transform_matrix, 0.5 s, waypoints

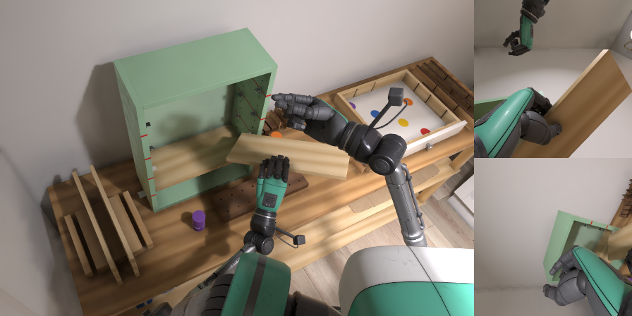R 399 262 597, -26 94 21, 83 32 -45, 9, tips 16 29 125, 15 64 125, 6 43 74, -10 40 66, -22 39 59. L 487 213 289, 100 6 -6, -6 -4 -100, 7, tips 16 -34 125, 20 -57 125, 4 -55 125, -11 -54 120, -28 -53 109. Base. Camera -131 236 1126, 57 10 -81, 30 -95 10
right matrix: 0.493 0.831 -0.257 0.399 -0.055 0.325 0.944 0.262 0.868 -0.452 0.206 0.597; gripper: 0.009; thumb: 0.016 0.029 0.125; index: 0.015 0.064 0.125; middle: 0.006 0.043 0.074; ring: -0.010 0.040 0.066; little: -0.022 0.039 0.059
left matrix: 0.064 -0.062 0.996 0.487 -0.997 -0.042 0.062 0.213 0.038 -0.997 -0.064 0.289; gripper: 0.007; thumb: 0.016 -0.034 0.125; index: 0.020 -0.057 0.125; middle: 0.004 -0.055 0.125; ring: -0.011 -0.054 0.120; little: -0.028 -0.053 0.109
base: 0.000 0.000 0.000

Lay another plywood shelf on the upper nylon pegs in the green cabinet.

right matrix: 0.493 0.831 -0.257 0.399 -0.055 0.325 0.944 0.261 0.868 -0.451 0.206 0.597; thumb: 0.015 0.030 0.124; little: -0.021 0.039 0.059
left matrix: 0.030 -0.053 0.998 0.488 -0.998 -0.051 0.027 0.209 0.049 -0.997 -0.054 0.290; gripper: 0.000; thumb: 0.018 -0.056 0.117; index: 0.020 -0.047 0.121; middle: 0.004 -0.051 0.123; ring: -0.011 -0.052 0.119; little: -0.028 -0.052 0.109
